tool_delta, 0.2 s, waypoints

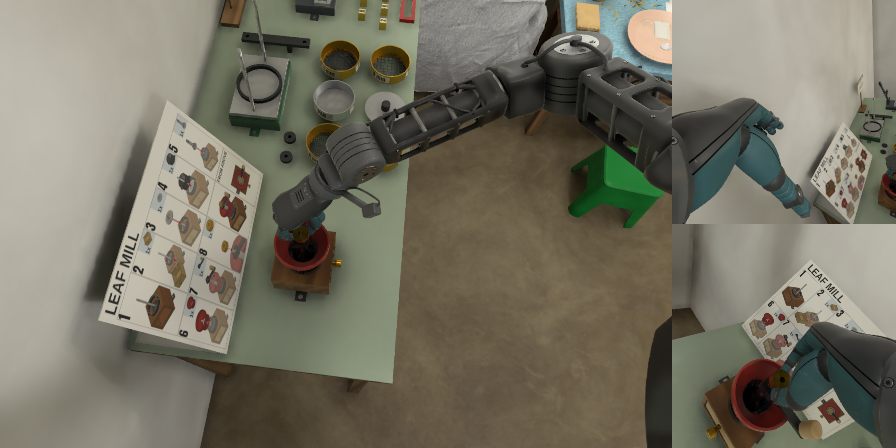R -59 827 323, 0 100 -1, -94 0 -34, 12, tips 15 28 124, 15 65 125, 7 45 63, -10 43 55. L -214 320 -7, 1 94 33, 69 23 -69, 96, tips 15 12 123, 21 -106 124, 4 -106 125, -13 -107 122. Camera 1022, 1 92 38, 100 -1 0

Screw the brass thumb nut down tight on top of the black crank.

R500500505500500500488t501517495i502483495m500499501r500500500 L500500500
